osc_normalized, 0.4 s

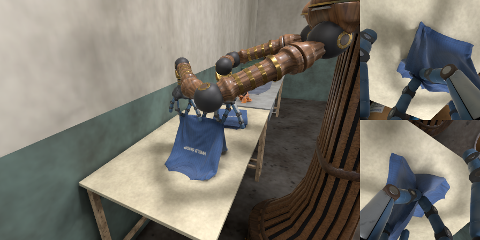R 468 157 1059, 0 0 -100, 31 95 0, 0, tips 0 -10 174, 116 0 177, 0 8 172, -121 0 175. L 699 139 1060, 0 0 -100, -31 -95 0, 2, tips 0 12 175, 116 0 177, -1 -10 174, -115 0 177. Base. Camera 218 1127 1492, 42 -82 -39, -90 -44 -6

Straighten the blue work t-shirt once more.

[-0.068, 0.087, 0.111, -0.001, 0.003, 0.065, 1.00, 0.000, 0.000, 0.000, 0.000, 0.000, 0.000, 0.000, 0.000, 0.000, 0.000, 0.000, 0.000, -0.070, 0.149, 0.109, -0.003, -0.001, 0.070, 1.00, 0.000, 0.000, 0.000, 0.000, 0.000, 0.000, 0.000, 0.000, 0.000, 0.000, 0.000, 0.000, 0.000, 0.000, 0.000]
